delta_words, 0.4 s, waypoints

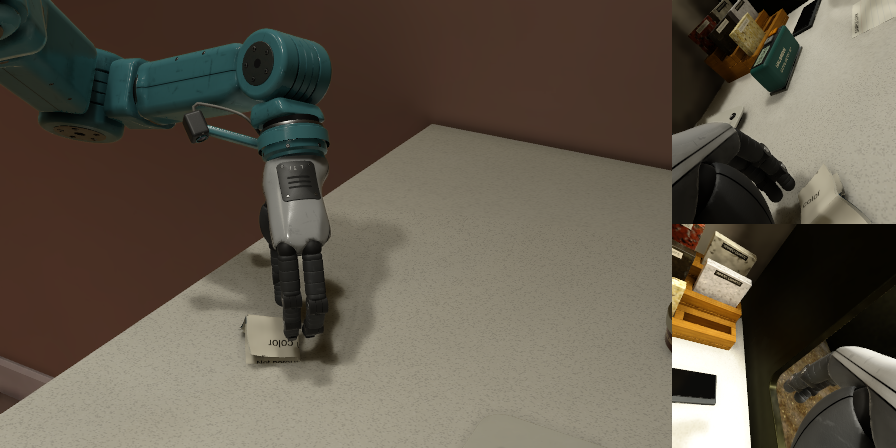R -301 256 276, 0 100 0, 39 0 -92, 96, tips 15 -12 123, 21 106 124, 4 106 125. L -30 430 740, -1 100 0, -27 0 96, 43, tips 15 -18 125, 21 -76 126, 4 -76 126. Camera 470, 1 42 91, 100 -3 0

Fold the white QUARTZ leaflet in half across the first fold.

R right 0 L right 1 up 7 tipaway 0 open 3t500501500i500498500m500498500
